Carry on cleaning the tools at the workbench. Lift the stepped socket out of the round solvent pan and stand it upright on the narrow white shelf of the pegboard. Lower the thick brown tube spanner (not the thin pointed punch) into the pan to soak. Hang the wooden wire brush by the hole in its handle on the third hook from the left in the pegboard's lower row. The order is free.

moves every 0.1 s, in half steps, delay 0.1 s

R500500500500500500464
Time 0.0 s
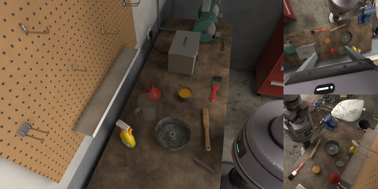C552 R548581411500600500467500406110e591556359

R499510496501496496500
R500524492503490488500
R499538485505484481500
R498548483506478475500
R497552481508476475500
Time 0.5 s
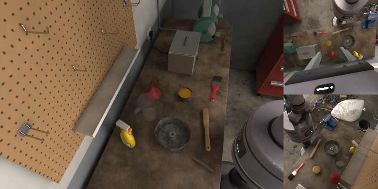C552 R548588408511599503477505403074e591554355

R497554481510474478500
R497556481512472478500
R495558480513472481500
R492560482512470484500
R491562479511468488500
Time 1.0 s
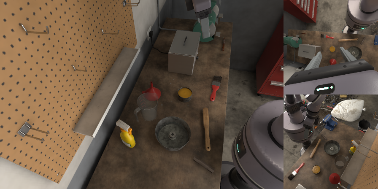C552 R546604403529594518505517402074e590551346

R491566477512468493500
R487570476513466497500
R484576473512466501500
R482582471509466504500
R481586469506468510500
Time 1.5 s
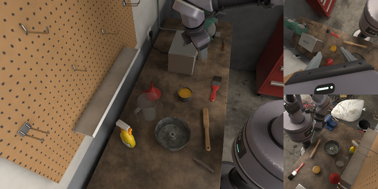C552 R543625397526589539537528411074e595547336

R480592466504468516500
R478596464499472520500
R479596462494476525500
R477596461489482528500
R479596460485486527500
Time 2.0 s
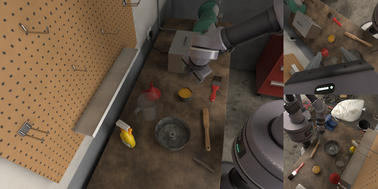C552 R537652387500590543554537424074e598546332

R480596458481490528500
R478596457476496529500
R480594458474500529500
R481592460472502528500
R482586463471506526500
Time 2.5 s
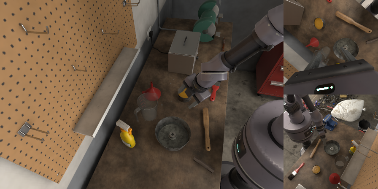C552 R531679375475593526548535420074e590549337

R484584463470510523500
R484582465470510523500
R481578469470512521500
R482574473470514521500
R479572476470514521500
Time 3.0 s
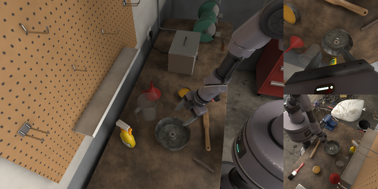C552 R526701365457590503533519408074e575560350

R476568482472514522500
R475566486474514522500
R474562489479512519500
R475558494486508513500
R480548499492504508500
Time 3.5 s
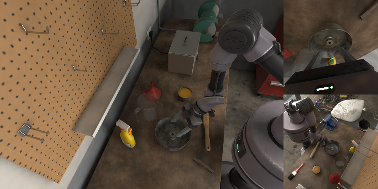C552 R519719359442580489520502402074e561582365

R485534501
R491520502
hold
hold
hold
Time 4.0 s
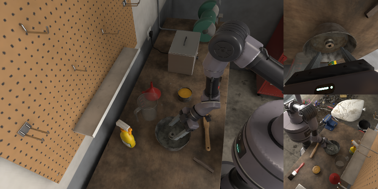C552 R516725359439579488519500402074e556592368

R500502502
R500506502
R500524500
R498540500
R498544500
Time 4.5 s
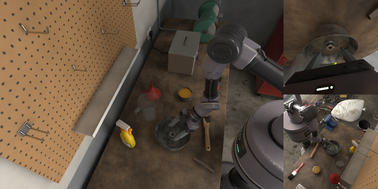C552 R516729359439579488519500402074e555595369

R500540500
R502532500
R502526499500500500460
R500516500500500500460
R500506500500500498460
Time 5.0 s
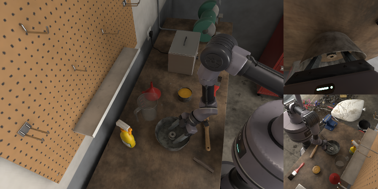C552 R516739359439578488519500402074e552605371

R500502500
hold
R500500500502500500460
R500500500502500500490
R500500500500502500490
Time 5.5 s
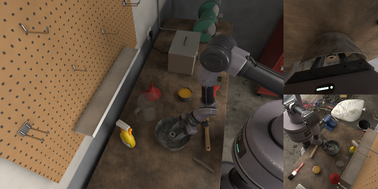C552 R516739359440579489519500402048e552606370

R500500500500500500490
hold
hold
R500480500
R500460500
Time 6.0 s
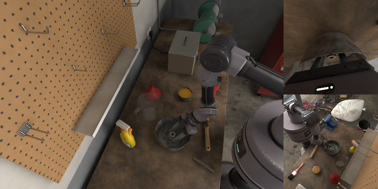C552 R516739359440579488519500402048e552606370

R500444500
R500430500
R496412501502502499500
R491400502507504496500
R485398502512504495500
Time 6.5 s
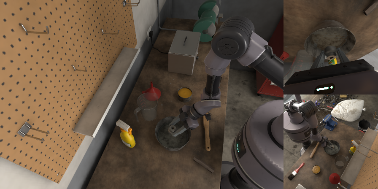C552 R515719359441580491518502402048e557588365

R479398503514506495500
R468400504513506497500
R460400504512508501500
R453402505512510503500
R447404505511510505500
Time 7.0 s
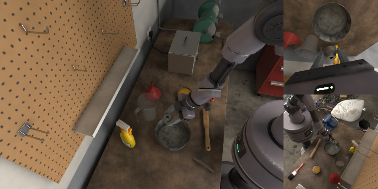C552 R508691361443582505511513402048e571562347

R441408506509510506500
R435410505504512507500
R435412505502514507500
R435414505501514506500
R433414506498514508500
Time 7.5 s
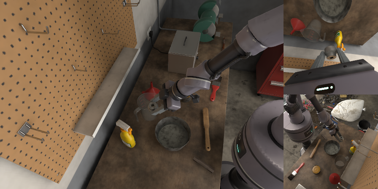C552 R491666362441579516498519402048e581553336

R430418507496516507500
R423428512492518506500
R416438516490518506500
R408452521490516506500
R404464524488518505500
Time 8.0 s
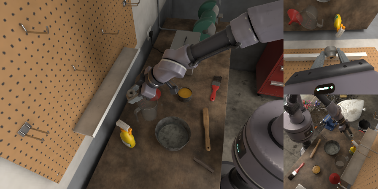C552 R470647365441578521482512402048e579554334

R405480526486518505500
R409494527486516505500
R421504526491512504500
R439508522495506503500
R457506516
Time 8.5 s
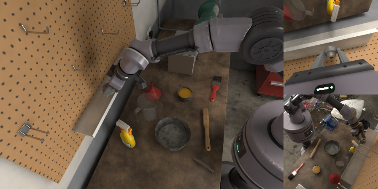C552 R445644372443580520468500405048e561568339

R473504510
R488502507
R497500503
hold
R500500500
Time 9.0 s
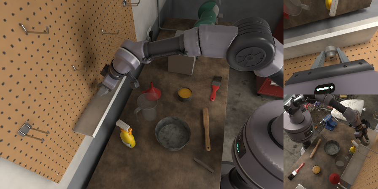C552 R440645374442579520467500405048e555575340

hold
hold
R502516500
R500532500
R498532501
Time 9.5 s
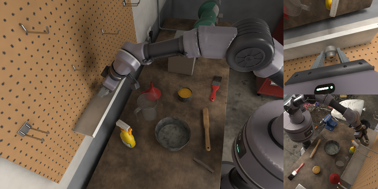C552 R440648374442579520467500405048e555575341

R498524500
R502514500
R502508500500500500524
hold
hold
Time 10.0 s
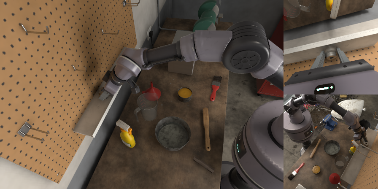C552 R440653374442579520467500405048e553577341

hold
hold
hold
hold
hold
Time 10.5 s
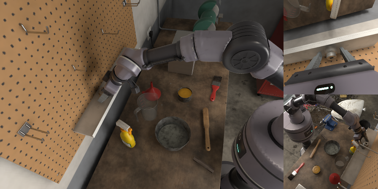C552 R440653374442579520467500405072e553577341

R511482497
R525464492
R543452484
R561454478498502500500
R581470473494504492500
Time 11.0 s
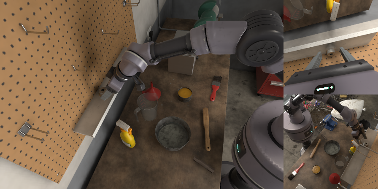C552 R447645372442579520467500406072e559570339

R595490468489504487480
R599510465487504485500
R600528463486504480500
R596546462485504478500
R588558462485504476500
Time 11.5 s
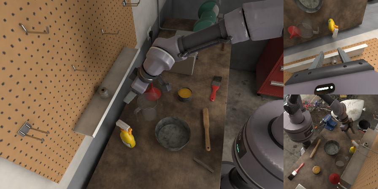C552 R473647362451586514463494407052e575556335

R581570464484506473500
R575578463484506473500
R573582462484504473500
R571582462484504473500
R571580464486506472500
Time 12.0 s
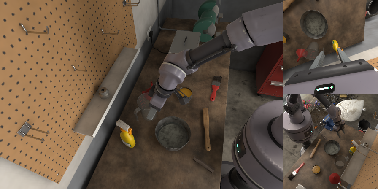C552 R494667352472596503457490410052e577555334

R571580464486506472500
R571580464486506472500
R571578464486506472500
R571578464486506472500
R571578464486506472500
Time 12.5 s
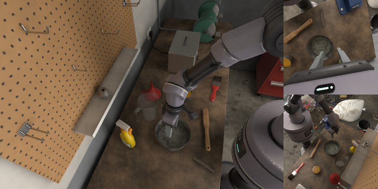C552 R514689341497600491449491414052e568561335

R571576464486506472500
R568574465486506472500
R568576465488508472500
R568576465490508473500
R562576466490508475500
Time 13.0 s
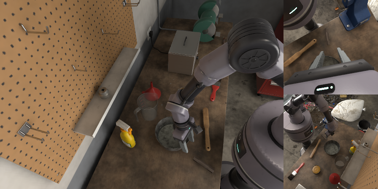C552 R534711331523595478442496419052e555574338

R555576468489506477500
R544568474492504484500
R532556479496502491500
R522538485
R513524491
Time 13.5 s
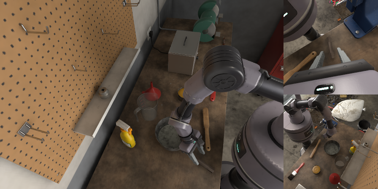C552 R546730323538588471438500421052e544592339

R505512497
R500504500
R500502500
hold
hold
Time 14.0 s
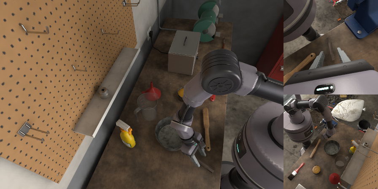C552 R547732323537588471438500421052e542595338

hold
R505514495500502500500
R513530491500504500500
R515532491
R512526493500502500500
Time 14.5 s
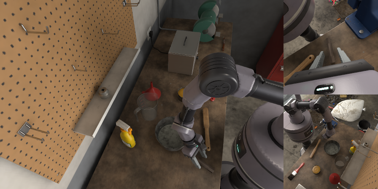C552 R549736321537588470437500423052e541598338

R510522494
R505516495500500502460
R503510495500500502460
R503506497500500500460
hold
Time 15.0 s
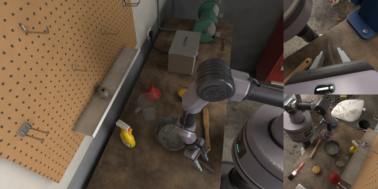C552 R551741320536588470436500423052e540602338

hold
R500500500500500500467
hold
hold
hold
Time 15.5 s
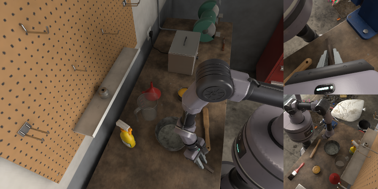C552 R551741320536588470436500423022e540602338

hold
hold
R492480508
R482456516
R474436522500504500500
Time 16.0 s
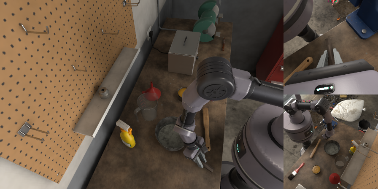C552 R550738321536588470436500423022e540601338

R467422527500508500500
R458420537498512500500
R452430546498516500500
R444446558500518502500
R438460567500518502500
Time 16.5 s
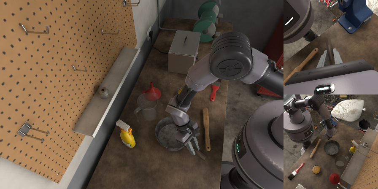C552 R538718331531589466428498431022e548586344

R437474573500520500500
R438486577502520500500
R438496577502518500500
R441504574502516500500
R456524555502512499500
